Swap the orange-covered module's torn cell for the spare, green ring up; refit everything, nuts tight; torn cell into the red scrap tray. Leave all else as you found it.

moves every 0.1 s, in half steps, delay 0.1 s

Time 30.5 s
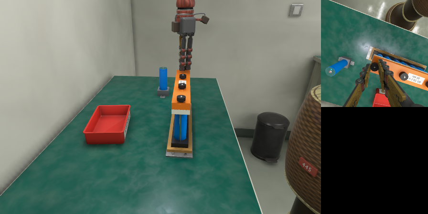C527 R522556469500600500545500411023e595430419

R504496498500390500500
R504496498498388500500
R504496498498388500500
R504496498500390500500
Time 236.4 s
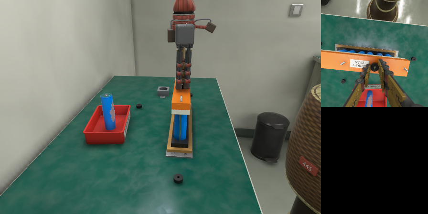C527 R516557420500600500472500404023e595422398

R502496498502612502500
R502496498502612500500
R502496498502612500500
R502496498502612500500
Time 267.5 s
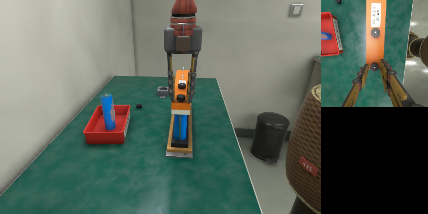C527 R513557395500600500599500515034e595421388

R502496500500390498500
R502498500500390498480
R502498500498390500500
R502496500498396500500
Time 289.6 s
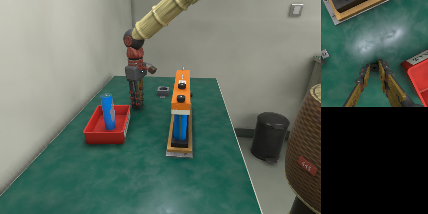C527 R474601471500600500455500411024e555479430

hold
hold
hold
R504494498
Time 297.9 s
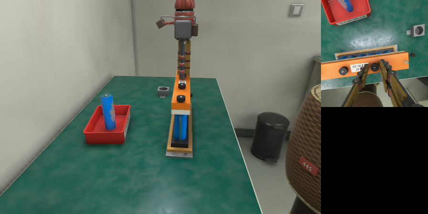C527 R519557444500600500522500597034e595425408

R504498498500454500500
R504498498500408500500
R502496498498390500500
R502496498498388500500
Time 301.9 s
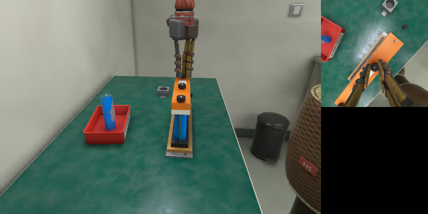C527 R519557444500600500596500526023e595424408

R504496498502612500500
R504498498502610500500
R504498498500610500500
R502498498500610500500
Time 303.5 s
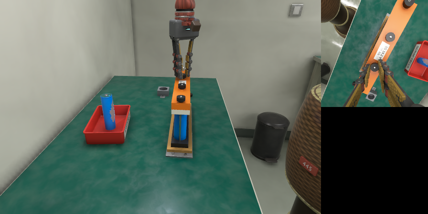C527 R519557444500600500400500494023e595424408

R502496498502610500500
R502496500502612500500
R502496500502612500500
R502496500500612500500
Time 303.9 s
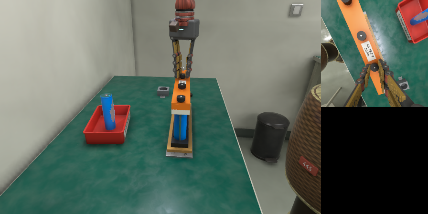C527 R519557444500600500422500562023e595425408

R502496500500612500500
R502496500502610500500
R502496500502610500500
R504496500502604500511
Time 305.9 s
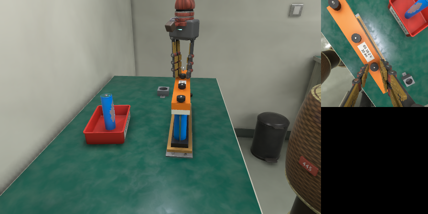C527 R519557444500600500408500540034e595425408

R502496498500390500500
R504496498500388500500
R504496498500388500500
R502496498500390500500
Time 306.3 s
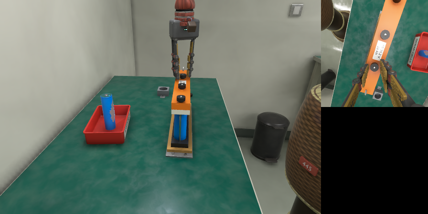C527 R519557444500600500414500449034e595425408

R502498498498390500500
R502498498498388500500
R502496500500388500500
R502496498500390500500
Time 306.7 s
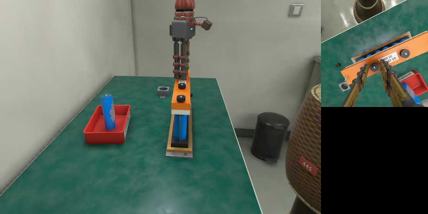C527 R519557444500600500470500405034e595425408

R504496498500390500500
R504496498500390500500
R502496498500388500500
R502498498500388500500
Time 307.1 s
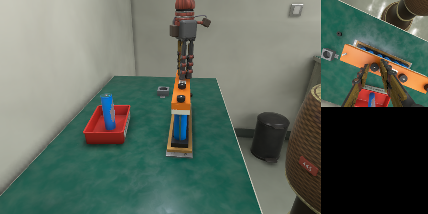C527 R519557444500600500551500414034e595425408

R502498498500390500500
R502496498500390500500
R502496498500388500500
R504496498498388500500
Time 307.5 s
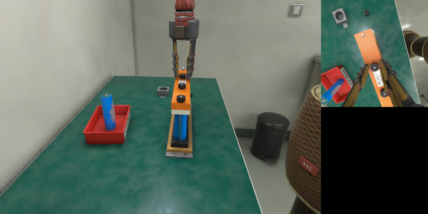C527 R519557444500600500600500490034e595425408

R504496498498390500500
R502496500500390500480
R502496500500390500500
R502496498500396500500
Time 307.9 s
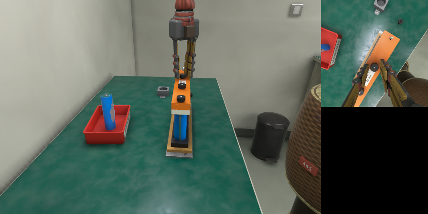C527 R519557444500600500581500559034e595425408

R502496498500436500500
R504496498500478500500
hold
hold
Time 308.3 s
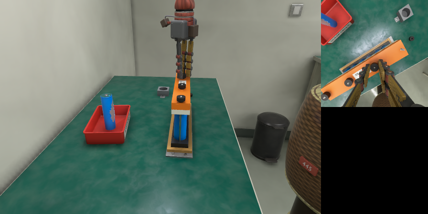C527 R519557444500600500561500580024e595425408

hold
R504496498500500500500
hold
hold
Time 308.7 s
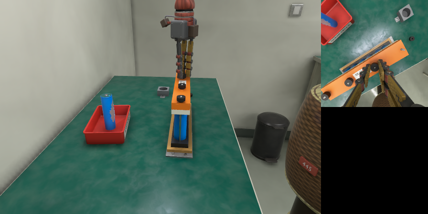C527 R519557444500600500561500580023e595425408

R504496500500546500500
R504496500500594500500
R504496498502612500500
R504496498502612500500
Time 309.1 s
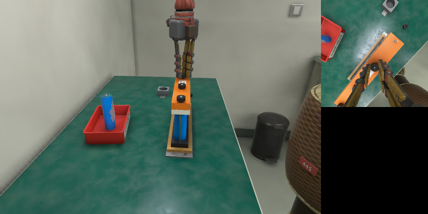C527 R519557444500600500593500537023e595425408

R504496498502612500500
R504496498500612500500
R504496498500612500500
R504496498502612500500
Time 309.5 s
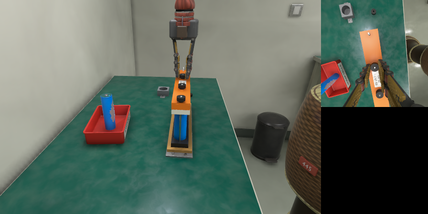C527 R519557444500600500584500446023e595425408

R504496498502612500500
R502496498502612500500
R502496498502612500500
R502496496502610502500
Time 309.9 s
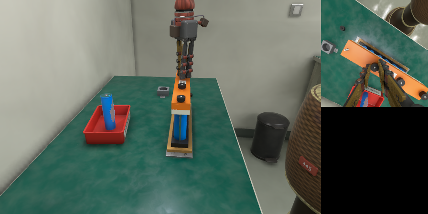C527 R519557444500600500526500404023e595425408

R502496496502610502500
R502496498502612500500
R502496498502612500500
R502496498502610500500
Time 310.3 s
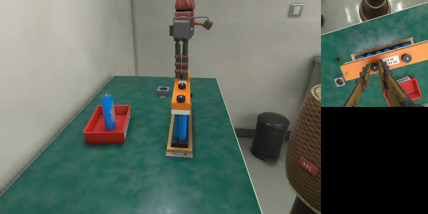C527 R519557444500600500446500416023e595425408

R502496498502610500500
R502496498502612500500
R502496498502612500500
R502496498502610500500
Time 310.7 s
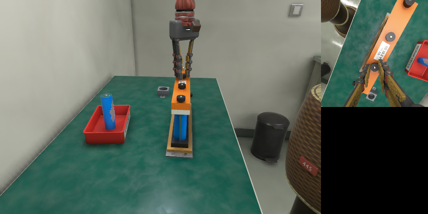C527 R519557444500600500401500484023e595425408

R500496498502610500500
R500496498502612500500
R502496498502612500500
R502496500502610500500
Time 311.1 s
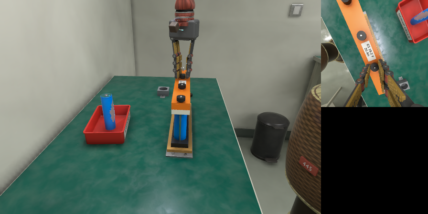C527 R519557444500600500429500570023e595425408

R502496500502610502500
R502496500502612502500
R502496500502612500500
R502496500502604500511
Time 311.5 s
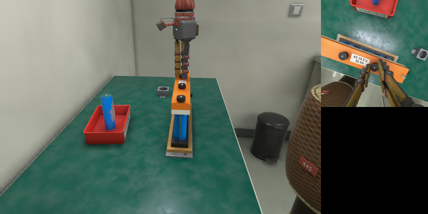C527 R519557444500600499504501600023e595425408

R502496500502564500500
R502496500502522500500
hold
R504496498502500500500
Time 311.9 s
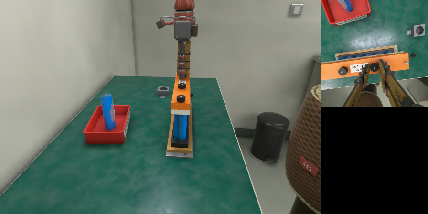C527 R519557444500600500523500597034e595425408

hold
hold
hold
R502498498
hold
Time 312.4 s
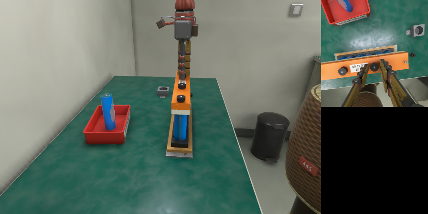C527 R519557444500600500523500597034e595425408

hold
R504496498500454500500
R504496498500406500500
R502496498498390500500
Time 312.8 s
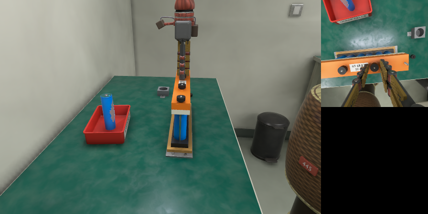C527 R519557444500600500489500599034e595425408

R502496498498390500500
R502496500500390500500
R504496498500388500500
R504496498498388500500
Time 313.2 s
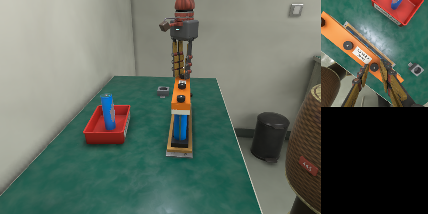C527 R519557444500600500419500558034e595425408

R502496498498390500500
R502498498500390500500
R502498498500388500500
R504496498500388500500
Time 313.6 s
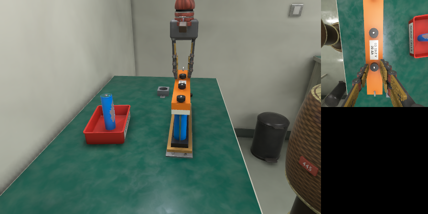C527 R519557444500600500402500478034e595425408

R504496500500390500500
R502496498500390500500
R502496498498390500500
R502496498498388500500
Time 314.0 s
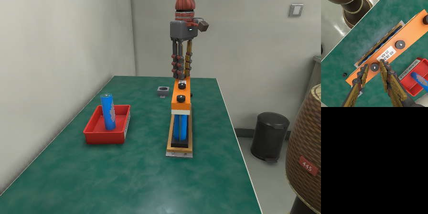C527 R519557444500600500450500413034e595425408

R502496500500388500500
R502496498500390500500
R502496498500390500500
R504498498500388500500
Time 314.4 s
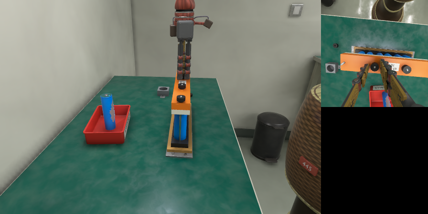C527 R519557444500600500531500405034e595425408

R504498498500388500500
R502496498500390500500
R502496498500390500500
R502496498500390500500
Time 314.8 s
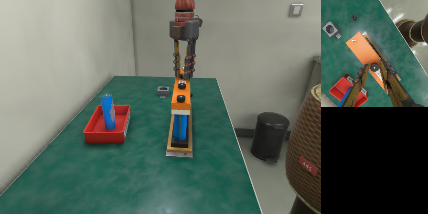C527 R519557444500600500591500460034e595425408

R502496498500388500500
R502496498498388500500
R504496498498390500480
R504496500500390500500
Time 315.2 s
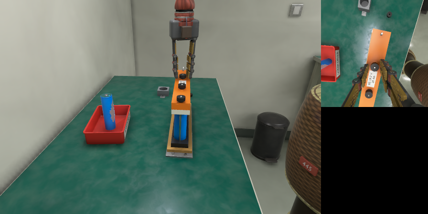C527 R519557444500600500591500541034e595425408

R502496498500396500500
R502496498500436500500
R502498498500478500500
Re488490505
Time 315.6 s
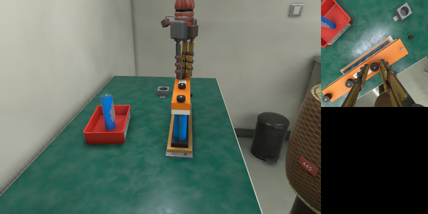C527 R519557444500600500561500579030e595425408

R504496498
hold
hold
R504496498500546502500
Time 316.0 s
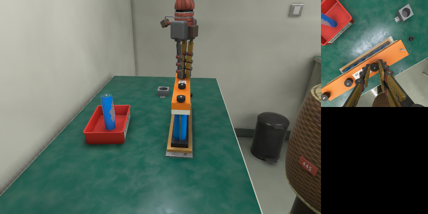C527 R519557444500600500561500579023e595424408

R504496498500592502500
R502496498500610500500
R502496498500610500500
R502496498500612500500
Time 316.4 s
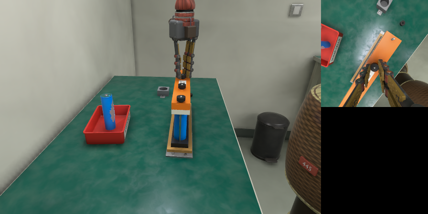C527 R519557444500600500596500526023e595424408

R502496498502612500500
R502496498502610500500
R502496498500610500500
R502496498500612500500
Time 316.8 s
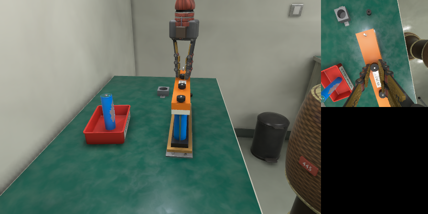C527 R519557444500600500578500438023e595425408

R502496498502612500500
R502496498502612500500
R502496498502610502500
R502496498502610502500
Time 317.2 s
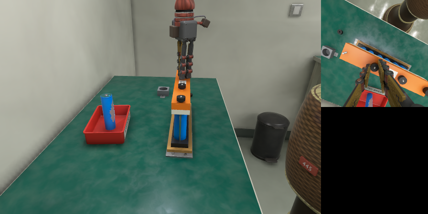C527 R519557444501600500516500401023e595425408

R502496498502612502500
R502496498502612500500
R502496498502610500500
R502496498502610500500
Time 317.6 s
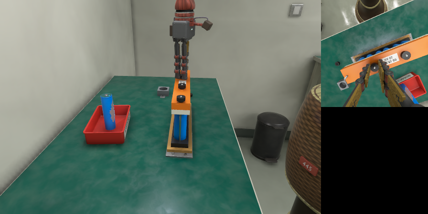C527 R519557444500600500430500429023e595425408

R502496498502612500500
R502496498502612500500
R502496498502610500500
R502496500502610500500
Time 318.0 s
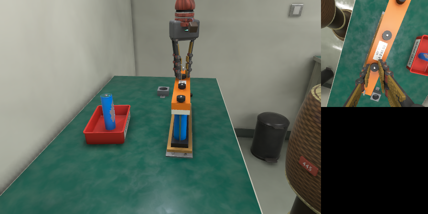C527 R519557444500600499400500504023e595425408

R502496500502612500500
R502496500502612500500
R502496500502610500500
R502496498502610500500
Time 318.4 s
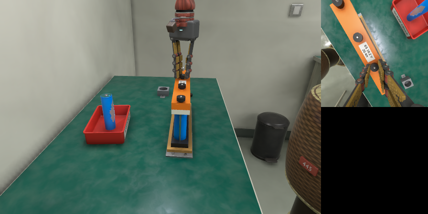C527 R519557444500600500429500570023e595425408

R504496498502612500500
R504496498502612500500
R504496498502604500511
R504496498502564500500
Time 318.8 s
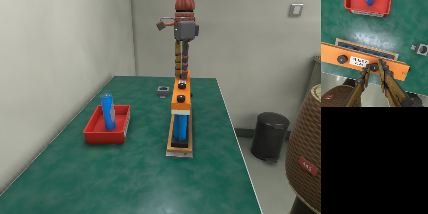C527 R519557444500600500504500600023e595425408

R504496498502522500500
Re486498505
hold
hold
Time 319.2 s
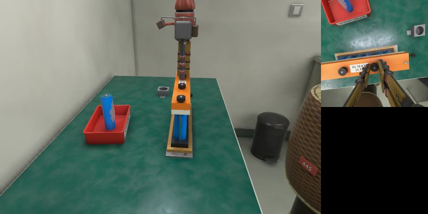C527 R519557444500600500522500597029e595424408

R502496498500500500500
hold
hold
hold
R502498498500454500500
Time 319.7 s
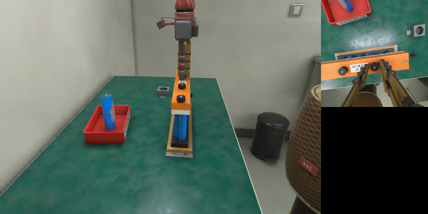C527 R519557444500600500522500597034e595424408

R502498498500408500500
R502496498500390500500
R502496498500390500500
R504496498500390500500
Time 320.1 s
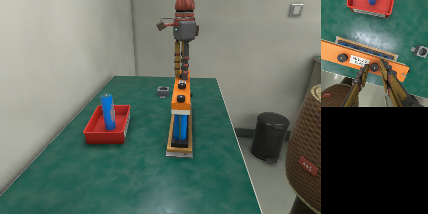C527 R519557444500600500459500591034e595424408

R504496500500390500500
R502496500498390500500
R502496498498390500500
R502498498500388500500
